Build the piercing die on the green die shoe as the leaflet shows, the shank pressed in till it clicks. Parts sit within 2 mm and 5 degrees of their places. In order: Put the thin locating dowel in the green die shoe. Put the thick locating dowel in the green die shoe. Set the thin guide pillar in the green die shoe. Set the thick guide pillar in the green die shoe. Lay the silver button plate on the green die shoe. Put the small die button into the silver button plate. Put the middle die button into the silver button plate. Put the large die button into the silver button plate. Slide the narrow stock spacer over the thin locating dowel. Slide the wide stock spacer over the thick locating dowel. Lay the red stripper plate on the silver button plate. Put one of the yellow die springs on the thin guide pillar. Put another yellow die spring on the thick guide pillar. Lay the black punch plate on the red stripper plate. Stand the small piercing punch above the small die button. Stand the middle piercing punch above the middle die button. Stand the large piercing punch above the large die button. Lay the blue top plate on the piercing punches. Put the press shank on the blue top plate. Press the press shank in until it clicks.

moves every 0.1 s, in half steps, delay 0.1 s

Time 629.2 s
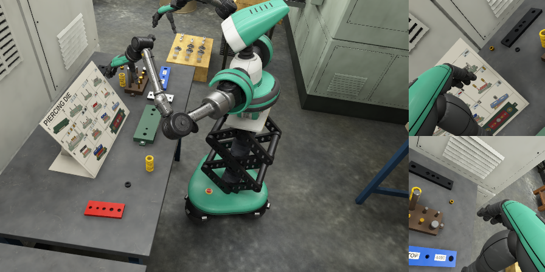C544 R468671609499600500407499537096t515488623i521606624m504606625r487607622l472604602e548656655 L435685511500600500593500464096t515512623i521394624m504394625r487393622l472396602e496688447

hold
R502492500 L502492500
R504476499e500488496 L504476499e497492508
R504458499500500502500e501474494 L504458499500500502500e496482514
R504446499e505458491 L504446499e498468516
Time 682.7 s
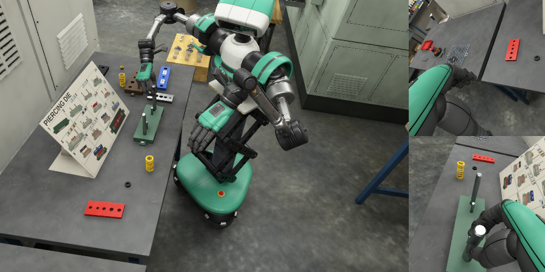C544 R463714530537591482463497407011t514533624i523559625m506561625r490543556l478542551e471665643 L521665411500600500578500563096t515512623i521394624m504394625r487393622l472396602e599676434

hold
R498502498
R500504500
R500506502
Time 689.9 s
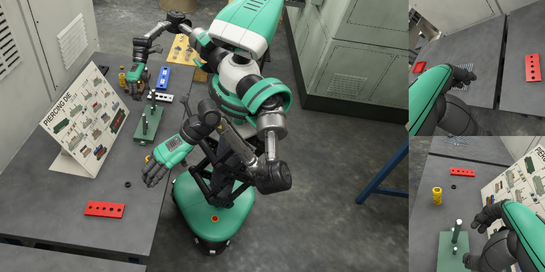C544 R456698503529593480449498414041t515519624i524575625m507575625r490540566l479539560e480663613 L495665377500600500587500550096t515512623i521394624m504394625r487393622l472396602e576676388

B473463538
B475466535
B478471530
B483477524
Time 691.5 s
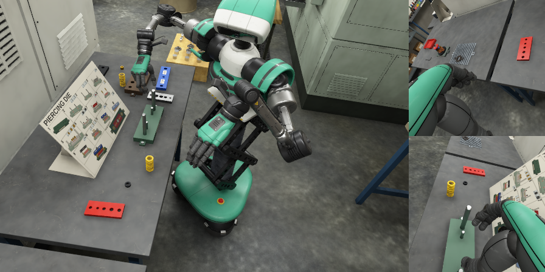C544 R460695514530594482455498411058t515510624i524584625m507584625r490540566l479539560e468663628 L520665397500600500577500563096t515512623i521394624m504394625r487393622l472396602e599676420

R492494501504536502500i500504500
R492494499504536502500
R490496499503536504500
R490496499503536504500
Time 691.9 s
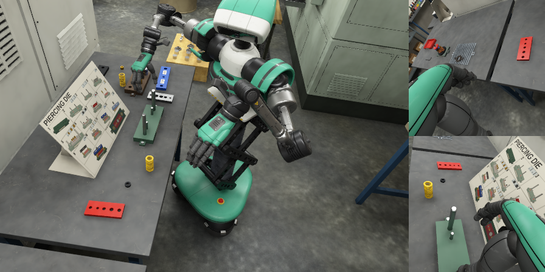C544 R458694514523595477433498425077t515500624i524593625m507593625r490540566l479539560e467663627 L520665397500600500577500563096t515512623i521394624m504394625r487393622l472396602e599676420

R490496497502538502500
R490496497502538502500
R490496499504536502500
R492496501504536502500
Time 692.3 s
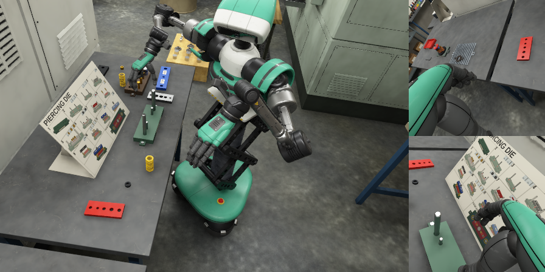C544 R456693513514595473416498447078t515500624i524593625m507593625r490540566l479539560e464662624 L520665397500600500577500563096t515512623i521394624m504394625r487393622l472396602e599676420

R492498501504536502500
R494498503504536500500
R495498505504536500500
R495498507504536500500e482484468
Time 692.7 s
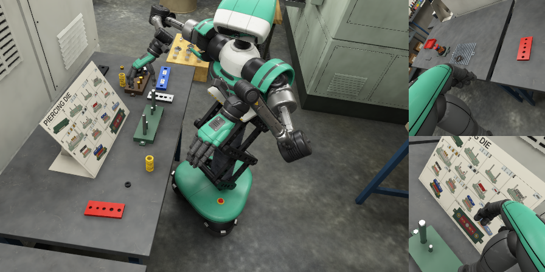C544 R453692513506596473403498474078t515500624i524593625m507593625r490540566l479539560e459660615 L520665397500600500577500563096t515512623i521394624m504394625r487393622l472396602e599676420

R497500510506536501500
R498500514506536501500
R498502514504536500500
R500502516504536500500
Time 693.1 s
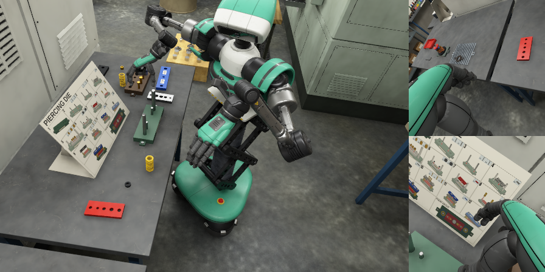C544 R453692516498597475400499501078t515500624i524593625m507593625r490540566l479539560e455658608 L521665397500600500577500563096t515512623i521394624m504394625r487393622l472396602e599675420

R502502520504536500500
R503502525506536499500
R503504527506536499500e493484477
R505504529504536499500e496478481
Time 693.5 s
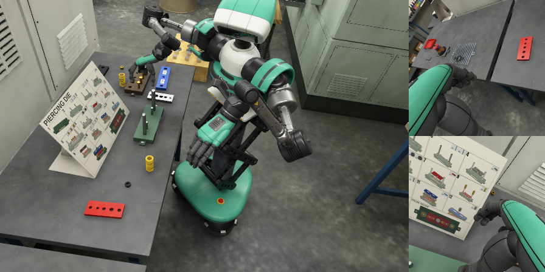C544 R453693521493598480404499528078t515500624i524593625m507593625r490540566l479539560e453656603 L520665397500600500577500563096t515512623i521394624m504394625r487393622l472396602e599676420

R506506531504536499500e503468490
R508506535504536497500e508452497
R509508539504536497500e512450501
R511508542504536497500e512458501
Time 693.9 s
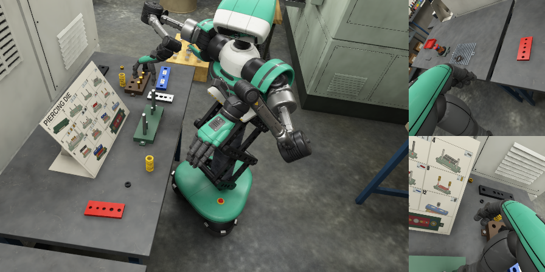C544 R454695527490598484413499550078t515500624i524593625m507593625r490540566l479539560e454650602 L520665397500600500577500563096t515512623i521394624m504394625r487393622l472396602e599676420

R511512544506536497500e512462501
R511514542504536497500e512468501
R511518540504536497500e508480503
R511520538504536497500e504490500
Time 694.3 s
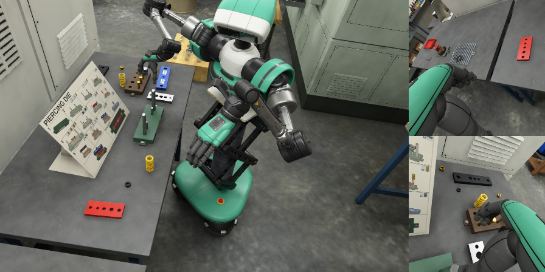C544 R456697536488599489430499571078t515500624i524593625m507593625r490540566l479539560e457642603 L521665397500600500577500563096t515512623i521394624m504394625r487393622l472396602e599676420

R513524538505536495500e502498502
R514528536503536494500e501502504
R514534534503536494500
R514540534503536494500
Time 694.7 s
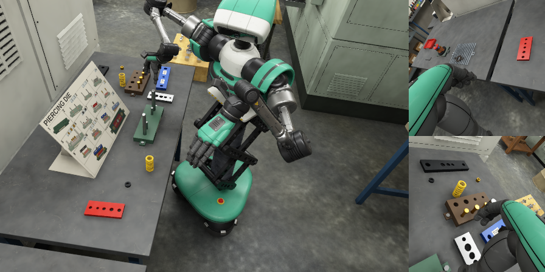C544 R459703544490599495452500587078t515500624i524593625m507593625r490540566l479539560e457641603 L520665397500600500577500563096t515512623i521394624m504394625r487393622l472396602e599676420

R514544534503536494500
R516552532501534494500
R519556528501534494500
R519560528501536492500
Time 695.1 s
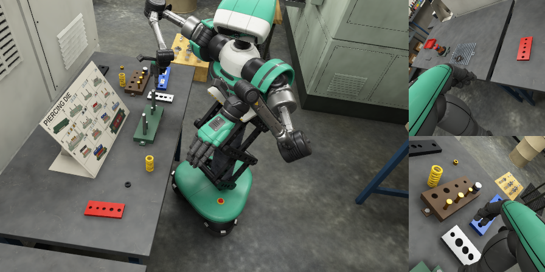C544 R463713551493600498476500597078t515500624i524593625m507593625r490540566l479539560e457646605 L520665397500600500577500563096t515512623i521394624m504394625r487393622l472396602e599676420

R517562528501536492500e499524512
R517562526501534494500
R515560524499530494500
R512550518499520496500
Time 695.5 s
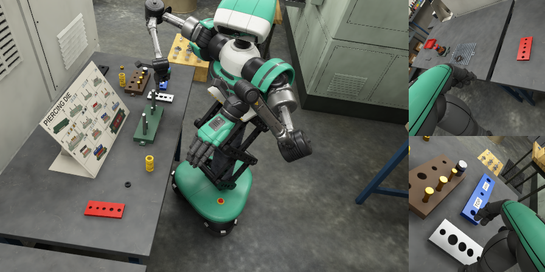C544 R467726557498600500503500600078t515500624i524593625m507593625r490540566l479539560e456652608 L520665397500600500577500563096t515512623i521394624m504394625r487393622l472396602e599675420

R505534509498510498500
R502518502
hold
hold
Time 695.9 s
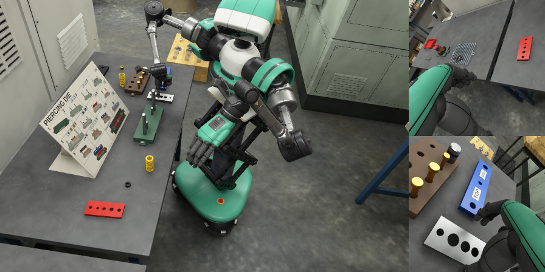C544 R468734560500600499513501599078t515500624i524593625m507593625r490540566l479539560e456655609 L520665397500600500577500563096t515512623i521394624m504394625r487393622l472396602e599675420

hold
hold
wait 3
R501508494t500505500i500495500m500495500
R501520490
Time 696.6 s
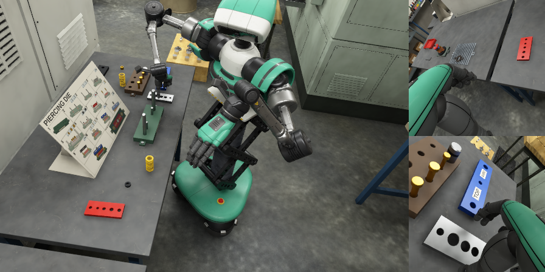C544 R469734560500600499513501599077t515500624i524593625m507593625r490540566l479539560e456655609 L520665397500600500577500563096t515512623i521394624m504394625r487393622l472396602e599675420

R501530492t500505500i500495500m500495500
R500534496t500505500i500495500m500495500
R500530500500500500500t500505500i500495500m500495500
R502520502t500505500i500495500m500495500
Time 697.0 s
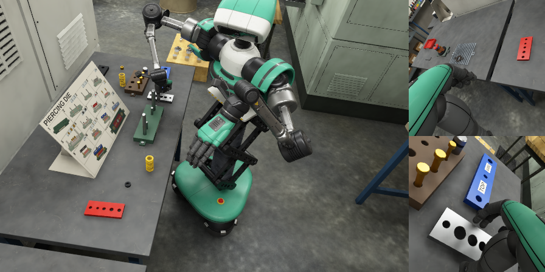C544 R469741558500600500513500599064t515507624i524586625m507586625r490540566l479539560e454656605 L520665397500600500577500563096t515512623i521394624m504394625r487393622l472396602e599675420

R500510500t500505500i500495500m499500500
Rt500505500i499500500m500501500
Rt500504500i500501500m500501500
Rt500504500
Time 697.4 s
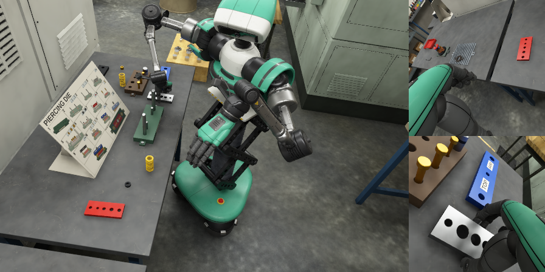C544 R469743558500600500513500599057t515513624i523585625m506585625r490540566l479539560e454657604 L521665397500600500577500563096t515512623i521394624m504394625r487393622l472396602e599675420

Rt500504500
Rt500504500
Rt500503500
Rt500505499i500496500m500496499
Rt501522495i499487499m500488498r500500498l500500498
Rt503538488i498479497m499480495r500500497l501500497
Rt504542485i498477497m499478495
Rt505543484i498475496m499477494r500500497l501501497
